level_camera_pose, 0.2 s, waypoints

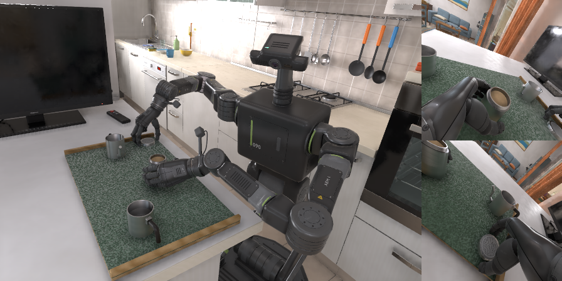R -233 534 1046, 0 100 0, -77 0 -64, 72, tips 15 3 125, 24 90 125, 6 90 125, -10 40 66, -22 39 60. L -147 504 788, -54 47 70, 80 0 61, 72, tips 15 -4 124, 21 -90 126, 4 -90 125, -12 -91 122, -27 -91 108. Base. Camera 561, 3 45 89, 100 -6 0
R442633511500600500423500436072t500500500i500500500m500500500r500500500l500500500 L463626447446547570580500561072t500500500i500500500m500500500r500500500l500500500 B500500500

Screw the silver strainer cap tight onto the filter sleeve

R442633511500600500423500436066t500503500i500495500m500495500r499500500l501500500 L463626447446547570580500561064t500494500i500504500m500505500r500505500l500505501
